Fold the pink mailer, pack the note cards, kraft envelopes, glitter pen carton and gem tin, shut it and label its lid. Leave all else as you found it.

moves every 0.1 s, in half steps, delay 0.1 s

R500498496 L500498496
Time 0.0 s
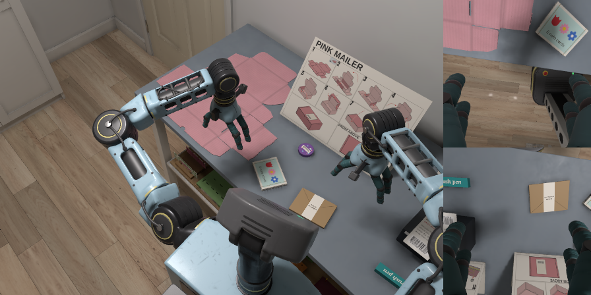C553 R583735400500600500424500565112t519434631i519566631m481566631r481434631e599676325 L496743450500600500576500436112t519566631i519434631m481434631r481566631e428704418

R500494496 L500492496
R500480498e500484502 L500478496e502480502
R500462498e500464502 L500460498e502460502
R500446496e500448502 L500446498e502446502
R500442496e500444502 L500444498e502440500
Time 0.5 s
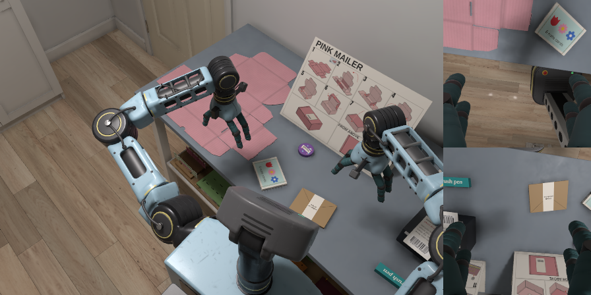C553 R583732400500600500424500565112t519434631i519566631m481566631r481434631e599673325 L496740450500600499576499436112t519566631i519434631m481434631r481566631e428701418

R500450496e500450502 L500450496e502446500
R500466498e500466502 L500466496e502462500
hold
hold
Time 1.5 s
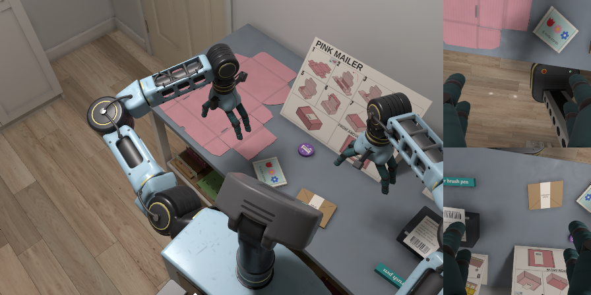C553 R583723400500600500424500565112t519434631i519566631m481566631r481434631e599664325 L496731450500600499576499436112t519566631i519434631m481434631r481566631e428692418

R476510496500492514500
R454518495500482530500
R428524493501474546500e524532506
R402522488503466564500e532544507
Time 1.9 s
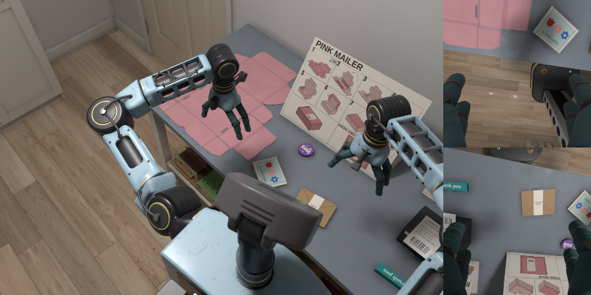C553 R576726400487599499419490558112t519434631i519566631m481566631r481434631e601667326 L496731450500600499576499436112t519566631i519434631m481434631r481566631e428692418

R378514486509460582500e538554505
R362496484516458598500e548572503
R356470484524460612500e552586501
R364436488534468627500e556600495
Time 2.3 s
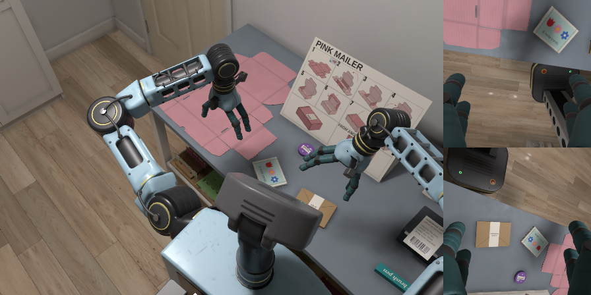C553 R557727398448586497421454540112t519434631i519566631m481566631r481434631e606673326 L496731450500600499576499436112t519566631i519434631m481434631r481566631e428692418

R388402496544480637500e556614487
R428370507552500645500e556626475
R482350522556522647500e551634467
R541350541548548645500e543644457
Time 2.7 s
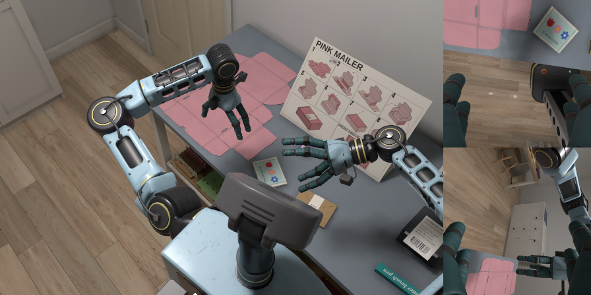C553 R538707399402517506484402512112t519434631i519566631m481566631r481434631e617695323 L496731450500600499576499436112t519566631i519434631m481434631r481566631e428692418

R575376563512568640500e527654458
R573426587450564637500e502662472
R554488601396542636500e476668486
R534548599360514640500e454672489
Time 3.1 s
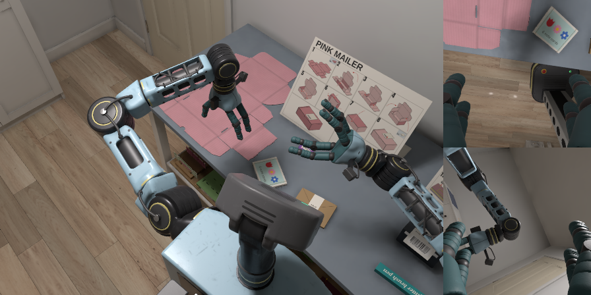C553 R547690410418455537551415511112t519434631i519566631m481566631r481434631e620713319 L496731450500600499576500436112t519566631i519434631m481434631r481566631e428692418

R517596580344490640500e438674477
R519614550360484622500e427668461
R550606519393496584500
R590596489423510545500e415642421
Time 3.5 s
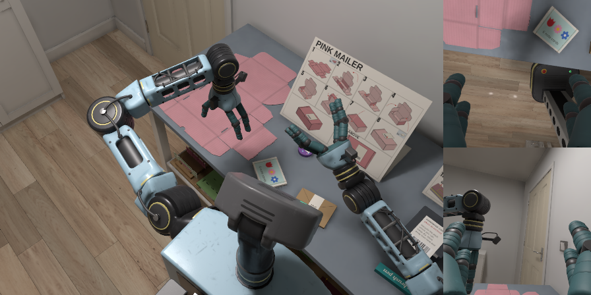C553 R552703425454455576586497550112t519434631i519566631m481566631r481434631e612739316 L496731450500600499576499436112t519566631i519434631m481434631r481566631e428692418

R621598462444514517500e412624405
R631610434454512501500e408606395
R626620404462506491500e402588386
R614628378468502485500e400570382
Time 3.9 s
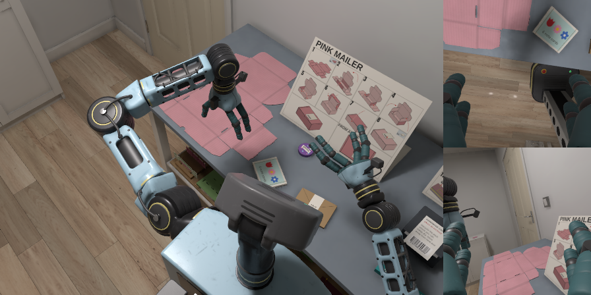C553 R571719419464479591588523541112t519434631i519566631m481566631r481434631e599760302 L496731450500600499576499436112t519566631i519434631m481434631r481566631e428692418

R598628354474496480500e402550380
R579624335478492478500e404534380
R559616325482488476500e408516385
R539604319484484474500e414502391
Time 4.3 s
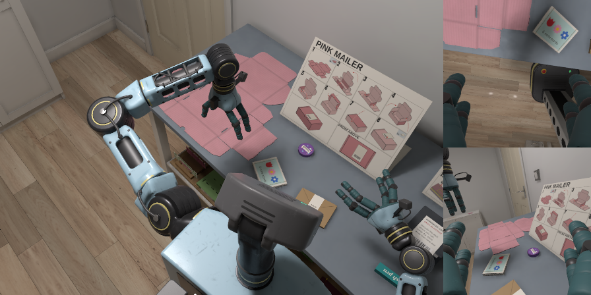C553 R586740396461496592590519539112t519434631i519566631m481566631r481434631e583770282 L496731450500600499576499436112t519566631i519434631m481434631r481566631e428692418

R523590318486482474500e422490399
R509574324488480474500e429482409
R499560336490480474500e437478419
R492546352492480476500e447474429
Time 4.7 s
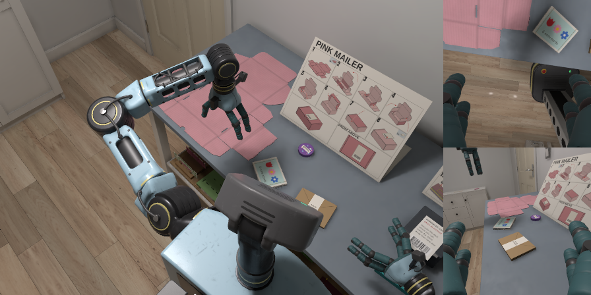C553 R590755367453509588588510546112t519434631i519566631m481566631r481434631e569769264 L496731450500600499576499436112t519566631i519434631m481434631r481566631e428692418

R488534372492482480500e457474441
R486524394494484484500e467474451
R485518418496486488500e477480464
R489512442496488492500e484484476
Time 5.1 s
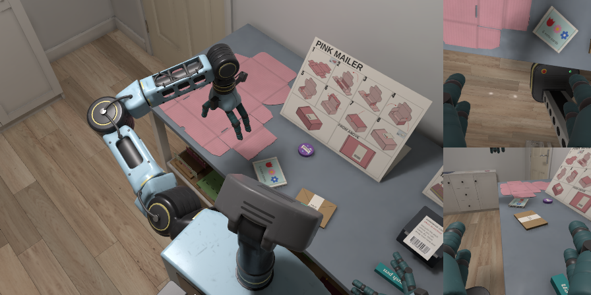C553 R588761345446519582584501555112t519434631i519566631m481566631r481434631e559764252 L496731450500600499576499436112t519566631i519434631m481434631r481566631e429692418

R493506464e492492486
hold
hold
hold
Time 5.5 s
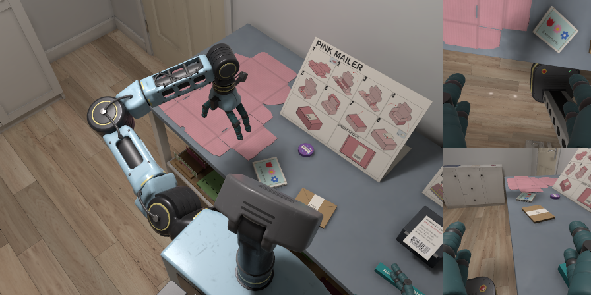C553 R587762340444521580582501557112t519434631i519566631m481566631r481434631e558763250 L496731450500600499576500436112t519566631i519434631m481434631r481566631e429692418

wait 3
R500498498
hold
hold
B500501500
B500505499
B499511498
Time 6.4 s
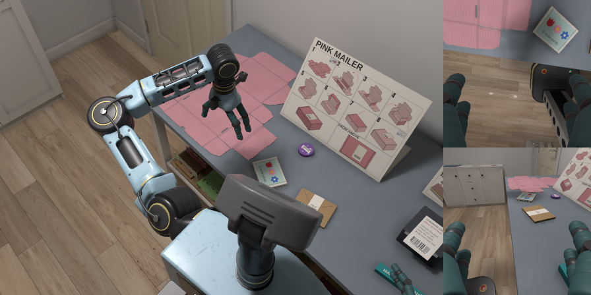C553 R587762340444521580582501557112t519434631i519566631m481566631r481434631e558763250 L496731450500600499576500436112t519566631i519434631m481434631r481566631e428692418

B499518498
R494498500 B498524497
B498530496
B498535495
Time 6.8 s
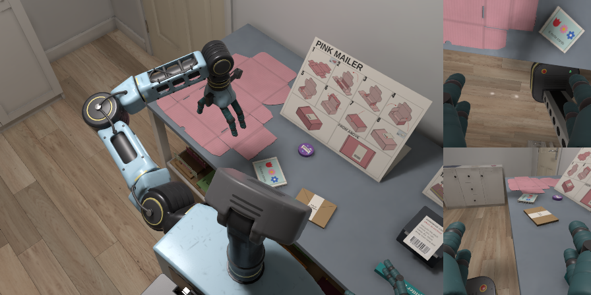C553 R580762345444521580582501557112t519434631i519566631m481566631r481434631e549763256 L490731455500600500576500435112t519566631i519434631m481434631r481566631e421692426

B498540495
B497545494
B497549493
B497554492
